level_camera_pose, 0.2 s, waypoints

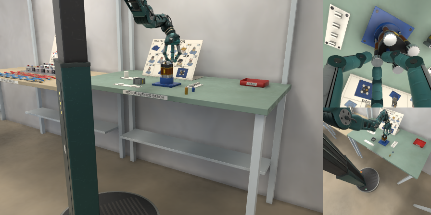R 64 163 1685, 1 100 0, -81 0 59, 21, tips 0 -19 151, 16 9 152, -16 9 151. Base. Camera 1166, 0 26 96, 100 0 0
R516541671501600500419500559021t500500500i500500500m500500500 B500500500

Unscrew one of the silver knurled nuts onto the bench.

R516541671500600500436500577018t500502501i499500501m501499502
